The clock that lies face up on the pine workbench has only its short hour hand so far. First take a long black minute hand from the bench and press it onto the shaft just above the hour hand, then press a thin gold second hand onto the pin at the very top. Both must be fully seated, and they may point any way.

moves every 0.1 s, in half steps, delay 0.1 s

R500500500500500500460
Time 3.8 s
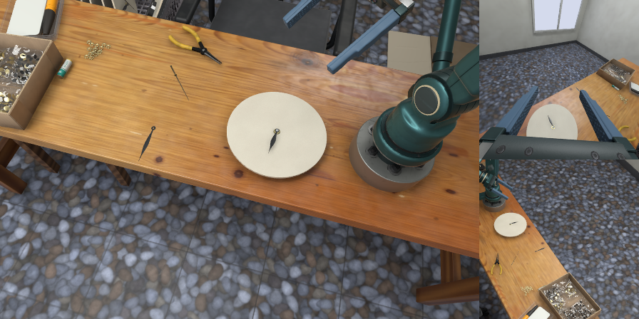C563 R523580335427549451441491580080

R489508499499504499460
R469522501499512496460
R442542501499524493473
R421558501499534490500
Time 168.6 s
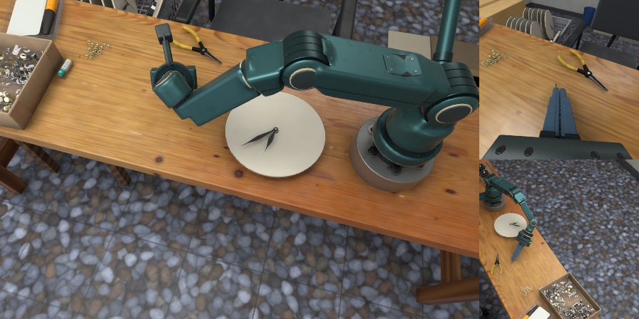C563 R467641379486565574599505514000

R532490488460524512500
R535490488460524512500
R536492486460524512500
R536490486460524512500
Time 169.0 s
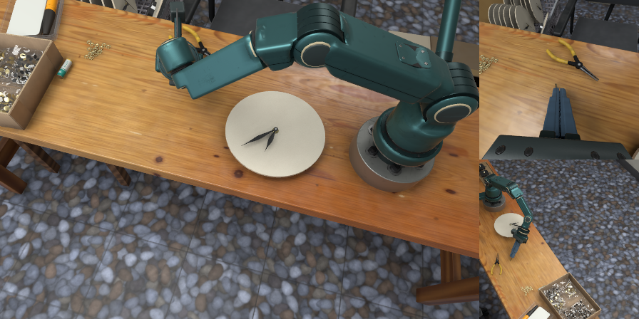C563 R472639377489580560599514499000

R536490486460524512500
R536490486461522513500
R536492486460522515500
R536492486460524512500
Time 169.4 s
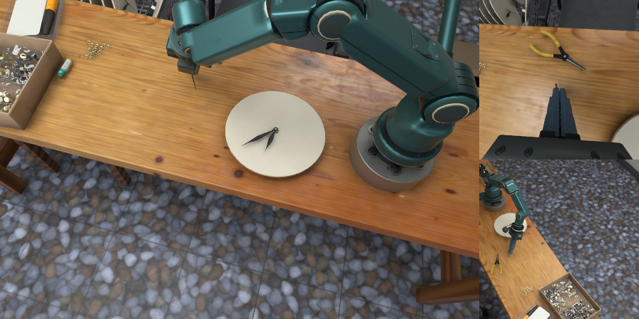C563 R478637375490591541597519483000

R535492485460524512500
R535492485460524512500
R533494486460524512500
R531496486460524512500
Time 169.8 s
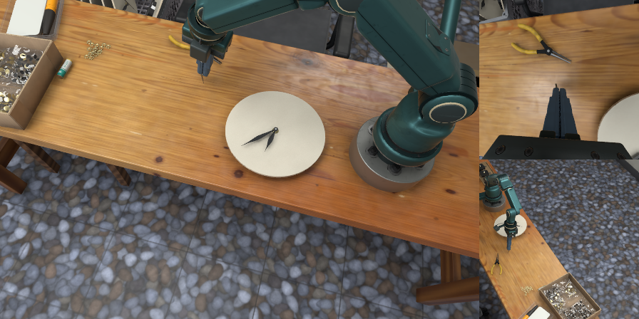C563 R484636373487597521592520465000

R528498486460522512500
R526500487460522512500
R525500489460522515500
R523502490458524513500
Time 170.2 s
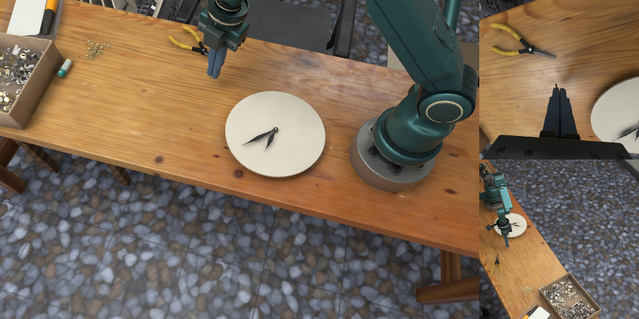C563 R489636371481598500585516449000

R523502490460524512500
R522502488460524512500
R523502487460522512500
R523502487461522513500
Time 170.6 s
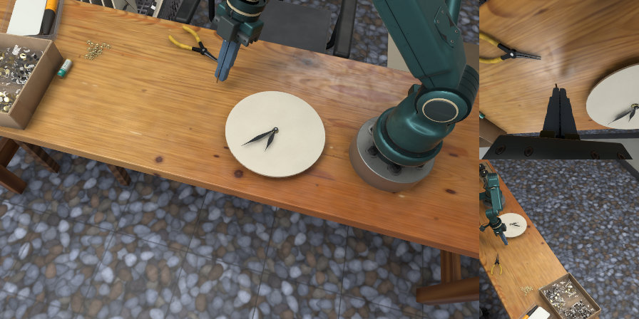C563 R493636369473594480576508436000

R525502489461522513500
R525502489460524512500
R523504490460524512500
R522506488460524512500
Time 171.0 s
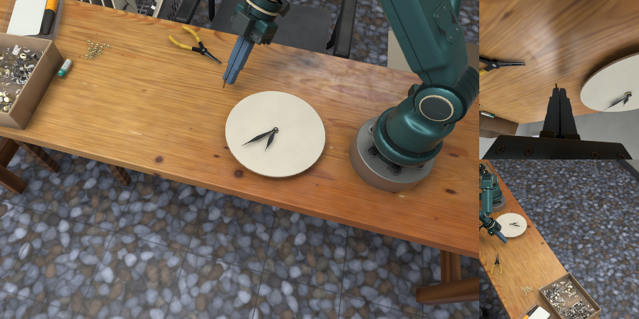C563 R497636367463585464567498425000

R518508490460524515500
R513510491461522513500
R510512493467520511500
R509512495473514508500
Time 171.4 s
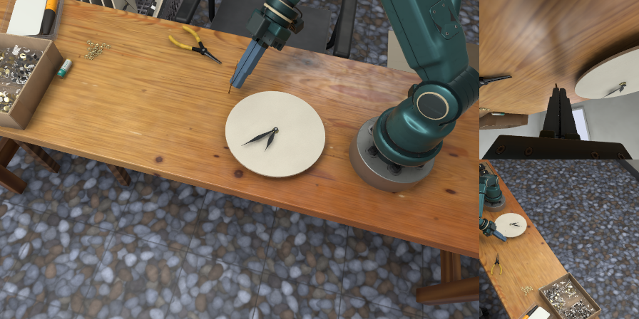C563 R500638365451572451557484419000

R510510499483510505500
R513510502
R515512505
R515512505
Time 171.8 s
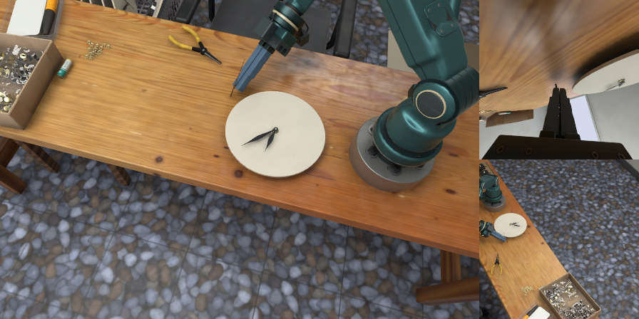C563 R502639365444564447552476418001

R511510503
hold
hold
hold
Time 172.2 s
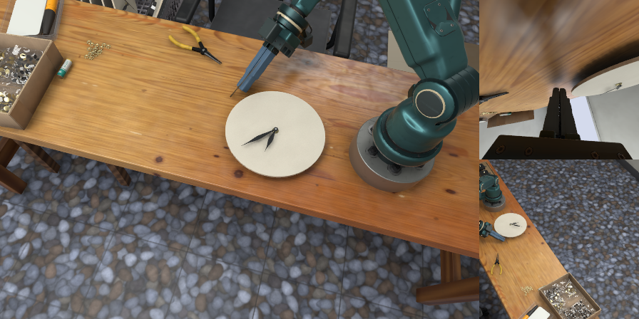C563 R504640366444563446552476418000

R500502500
hold
R500502500500500500512
hold
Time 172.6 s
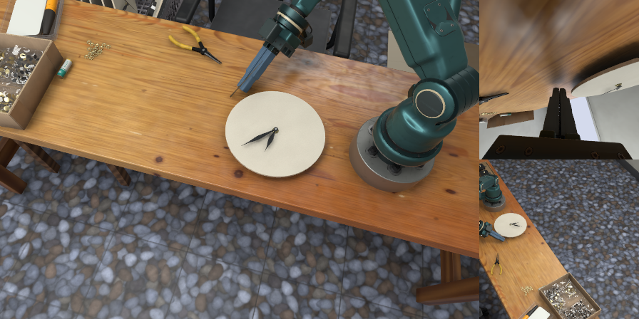C563 R504641366445564446552476418000

hold
hold
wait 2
R509502510506500495500
R520504520510500491500
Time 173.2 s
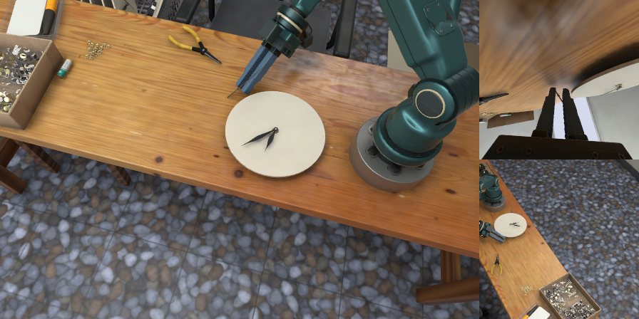C563 R504641366444564446552476418012

R528504529514500485500
R531506531515500484500
R534506532517500483500
R535506533517500483500
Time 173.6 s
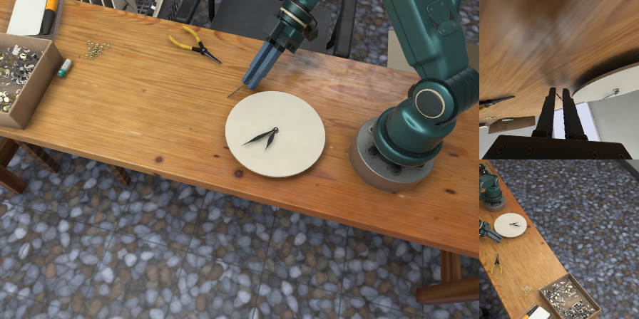C563 R508642369449571451550478416012

R535504533517500483500
R536504535518500481500
R536504535518500481500
R535502533518500481500
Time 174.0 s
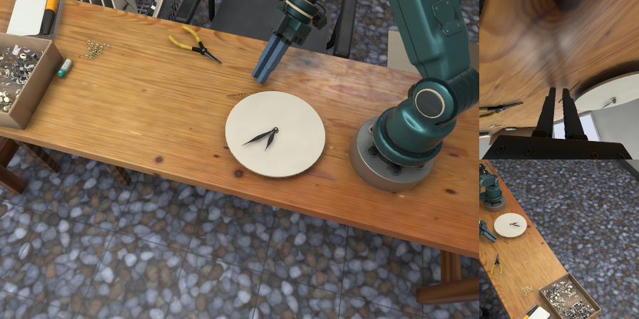C563 R513642375456580458548481414012

R532500530518500481500
R525494526520498480500
R509488510523498474500
R489482491527496470500
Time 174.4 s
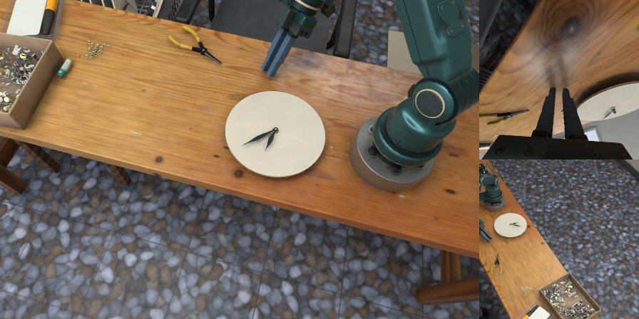C563 R519642380465588467546485413012

R465488470531492469500
R446496454533490471500
R435504445533488471500
R434506441531488472500
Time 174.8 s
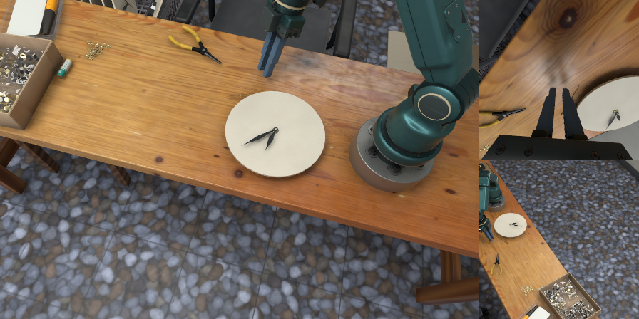C563 R515640377483597482548492412012

R442506450527488476500
R454504461521490481500
R473502476
R487502488506498495500
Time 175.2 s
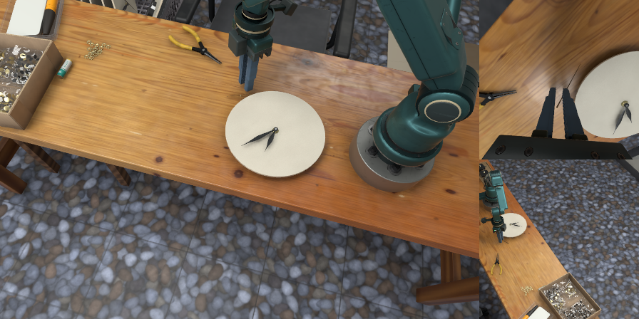C563 R505641368498600497553499415012

hold
hold
hold
hold
R494500500500508500500
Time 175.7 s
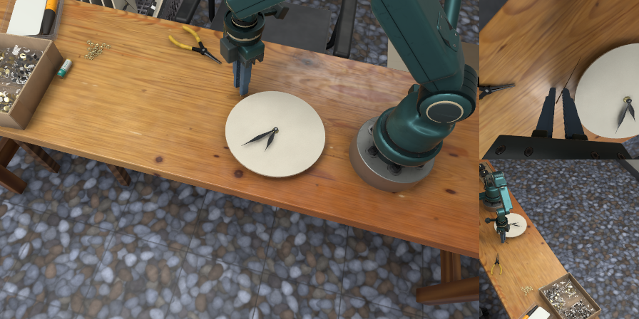C563 R503642367501600500554500416012

R487502498500516500500
R478504496500528500500
R472504496500538500500
R469506495500542500500
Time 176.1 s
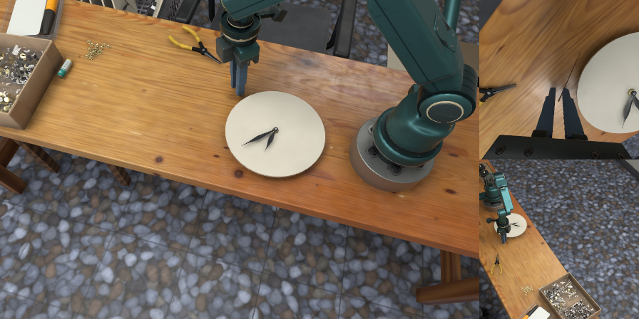C563 R501642366501600500545500411012

R468506494500542500500
R475508496500534500500
R483512496501524501500
R490512498
